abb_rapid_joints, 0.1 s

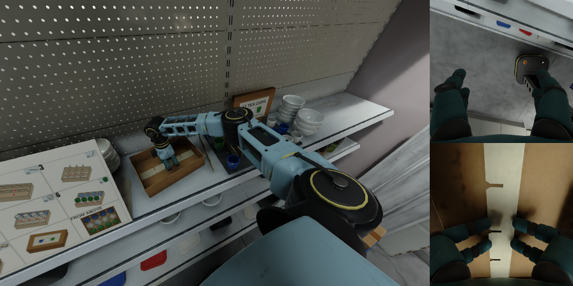R joints 82 28 -96 65 -92 77 41, 576 -178 -2, 0 0 -100, -100 6 0, 28, tips 18 -21 109, 19 23 109, -19 21 109, -19 -23 109. L joints 128 104 -120 120 -93 101 -71, 341 441 124, 0 0 -100, 0 -100 0, 112, tips 19 66 131, 19 -66 131, -19 -66 131, -19 66 131. Torso joints 789. Base. Head -42 43. Camera 114 -53 544, 54 -49 -69, -67 -74 0
T_ROB_R: MoveAbsJ [81.5,27.7,-96.4,64.7,-92.5,77.5,41.3], vmax, fine, tool0;
T_ROB_R: g_MoveTo 27.6;
T_ROB_R: Set_thumb [18.4,-21.2,109.0];
T_ROB_R: Set_index [18.6,22.6,108.6];
T_ROB_R: Set_middle [-18.6,21.3,109.1];
T_ROB_R: Set_ring [-18.6,-22.5,108.7];
T_ROB_L: MoveAbsJ [127.9,103.5,-119.6,120.1,-93.4,100.6,-71.5], vmax, fine, tool0;
T_ROB_L: g_MoveTo 111.7;
T_ROB_L: Set_thumb [18.6,66.1,131.0];
T_ROB_L: Set_index [18.6,-66.1,131.0];
T_ROB_L: Set_middle [-18.6,-66.1,131.0];
T_ROB_L: Set_ring [-18.6,66.1,131.0];
Set_torso [788.5];
Set_base [0.0,0.0,0.0];
Set_head [-42.0,43.3];

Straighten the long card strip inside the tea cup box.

T_ROB_R: MoveAbsJ [81.8,27.9,-96.3,65.1,-92.4,77.8,39.9], vmax, fine, tool0;
T_ROB_R: g_MoveTo 12.9;
T_ROB_R: Set_thumb [18.3,-17.5,107.4];
T_ROB_R: Set_index [18.6,19.2,107.4];
T_ROB_R: Set_middle [-18.6,16.5,106.9];
T_ROB_R: Set_ring [-18.6,-18.1,107.3];
Set_base [-0.1,0.0,0.0];
